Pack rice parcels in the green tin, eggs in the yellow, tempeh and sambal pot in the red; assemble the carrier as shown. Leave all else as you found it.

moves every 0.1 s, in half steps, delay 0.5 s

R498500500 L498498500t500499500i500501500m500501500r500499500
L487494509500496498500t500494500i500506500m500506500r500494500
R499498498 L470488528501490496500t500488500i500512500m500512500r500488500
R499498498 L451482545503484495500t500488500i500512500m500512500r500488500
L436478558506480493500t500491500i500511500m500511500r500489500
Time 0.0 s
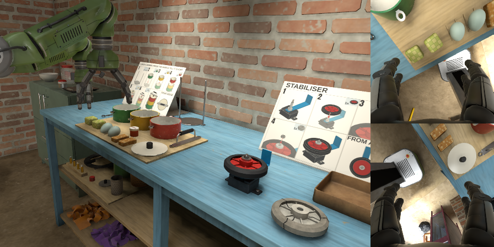C517 R442542451500600505598499518126t518426647i518574647m482574647r482426647e392508397 L397566532505600497526496404126t518574647i518426647m482426647r482574647e340521482

L426476564506476493500t500494500i500511500m500511500r500489500
L421474567506474493500t500495500i500511500m500511500r500489500
L418474564505476495500t500495500i500511500m500511500r500489500e503500511
L416476561505476495500t500494500i500511500m500511500r500489500e502502515
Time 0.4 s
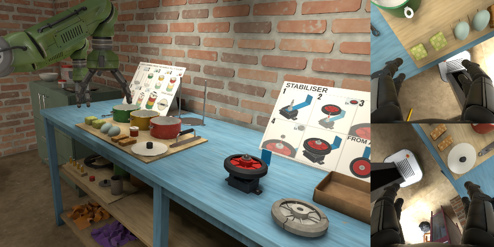C517 R442542451500600505598500518126t518426647i518574647m482574647r482426647e392508397 L392564538508600499532496405110t518563647i518437647m482437647r482563647e340521481

L415476557507476496500t500492500i500511500m500511500r500489500e502498517
L412474554507476496500t500492500i500511500m500511500r500489500e499496518
L409474551507476496500t500491500i500505500m500505500r500495500e498496522
L407474549507476496500t500491500i500505500m500505500r500495500e496496526
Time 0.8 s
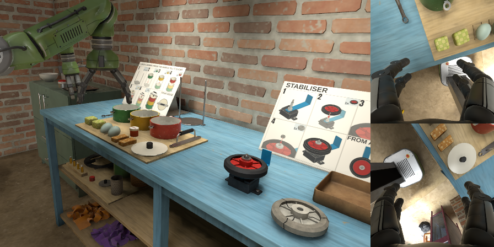C517 R442542451500600505598499518126t518426647i518574647m482574647r482426647e392508397 L375559552513599504548497413090t518556647i518449647m482449647r482551647e339520482

L406476544507478496500t500491500e491496527
L405476540507478496500t500499500i500508499m500508499r500492499e489496528
L402476537507478498500t500487498i500524495m500524495r500476495e484496529
L401476533507476498500t500497499i500503499m500503499r500497499e482494529
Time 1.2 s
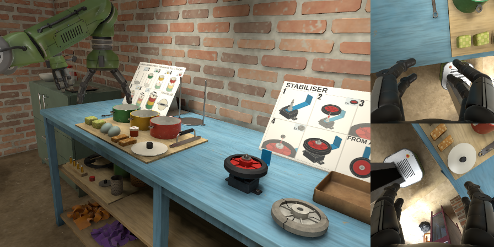C517 R442542451500600505598500518126t518426647i518574647m482574647r482426647e392508397 L357554564517598510563498422069t518546647i518461647m482461647r482539647e339519486

L401476531509476498500t500498500i500494501m500494501r500506501e479492528
L402476527509478498500e474492529
L403478523507478498500i500492501m500492501e472494528
L407478518507480498500e471494526
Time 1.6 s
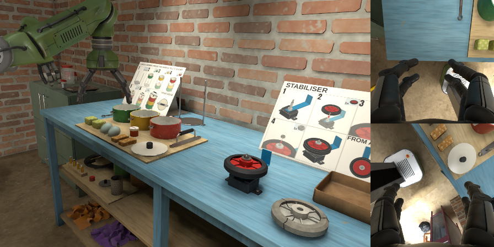C517 R442542451500600505598499518126t518426647i518574647m482574647r482426647e392508397 L334548574518597519576498435044t518535646i518475645m482475645r482525645e337518492

L422482513506482500500e474494520
L442486510506486501500e480496513
L466490504504492501500e488498507
L488494499e495500503
